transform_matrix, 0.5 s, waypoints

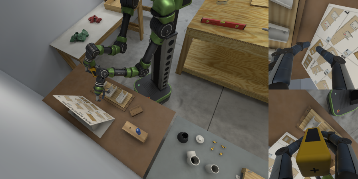R 607 34 1082, 0 1 -100, -95 30 0, 35, tips 0 -26 144, 12 27 146, -12 27 146. L 667 250 1007, 27 5 -96, 69 69 23, 52, tips 0 16 146, 12 -16 147, -12 -90 139. Base. Camera 565 839 1907, -16 -49 -86, -87 49 -11
right matrix: -0.297 -0.955 0.004 0.607 -0.955 0.297 0.013 0.034 -0.014 0.001 -1.000 1.082; gripper: 0.035; thumb: 0.000 -0.026 0.144; index: 0.012 0.027 0.146; middle: -0.012 0.027 0.146
left matrix: -0.670 0.690 0.273 0.667 0.726 0.686 0.048 0.250 -0.154 0.231 -0.961 1.007; gripper: 0.052; thumb: 0.000 0.016 0.146; index: 0.012 -0.016 0.147; middle: -0.012 -0.090 0.139
base: 0.000 0.000 0.000

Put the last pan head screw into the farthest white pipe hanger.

right matrix: -0.295 -0.955 0.005 0.605 -0.955 0.295 0.020 0.038 -0.021 0.001 -1.000 1.058; gripper: 0.020; thumb: 0.000 0.006 0.131; index: 0.012 -0.002 0.135; middle: -0.012 -0.001 0.136
left matrix: -0.594 0.689 0.415 0.670 0.776 0.627 0.071 0.326 -0.211 0.364 -0.907 1.031; gripper: 0.051; thumb: 0.000 0.015 0.146
